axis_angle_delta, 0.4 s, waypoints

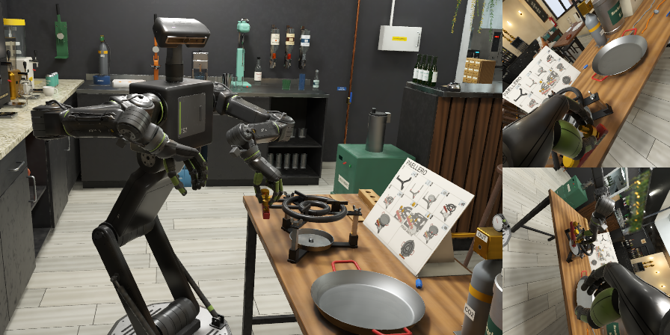R 404 -428 313, 42 2 -91, 15 98 9, 27, tips 15 26 125, 21 68 126, 4 68 125, -13 69 122, -27 70 109. L 454 -83 186, -1 0 -100, -97 -24 1, 17, tips 15 -30 124, 23 -62 125, 6 -62 125, -10 -43 56, -22 -42 51. Base. Camera 1131 -1421 734, -46 84 -28, 87 49 5

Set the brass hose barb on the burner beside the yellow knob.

right position: 0.0 0.0 0.0; rotation: -0.67 -0.74 0.02 0.1; gripper: 2.7; thumb: 0.0 0.0 0.0; index: 0.0 0.1 0.0; middle: 0.0 0.1 0.0; ring: 0.0 0.0 0.0; little: 0.0 0.0 0.0
left position: 0.0 0.3 -0.4; rotation: -0.92 0.40 0.01 1.0; gripper: 0.1; thumb: 0.2 -2.0 -0.6; index: -0.1 0.9 -0.3; middle: -0.1 1.1 -0.5; ring: 0.0 0.0 0.0; little: 0.0 0.0 0.0
base: 0.0 0.0 0.0
